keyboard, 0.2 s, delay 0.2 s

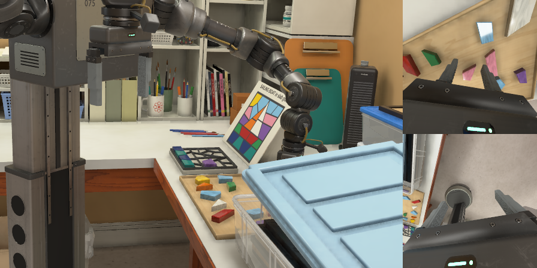R -134 205 1039, 0 100 0, -59 0 -81, 110. L 298 604 1701, -1 100 0, -36 -1 -93, 54. Base. Camera 673, 1 25 97, 100 -5 0

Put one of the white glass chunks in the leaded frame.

L> d28 f4 s39 q6
